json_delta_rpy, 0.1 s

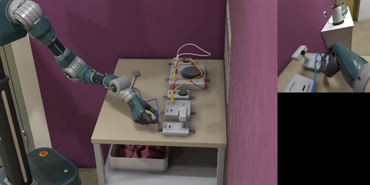R 226 -765 855, 50 -65 -57, -79 -62 1, 6, tips 17 32 107, 18 60 108, 6 46 62, -10 43 56, -22 42 50. Base. Camera -860 -1865 1981, 56 63 -54, 72 -70 -6

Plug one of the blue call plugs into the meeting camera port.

{"arm": {"position": {"x": -1.2, "y": 0.4, "z": 0.9}, "grip": 0.00}}
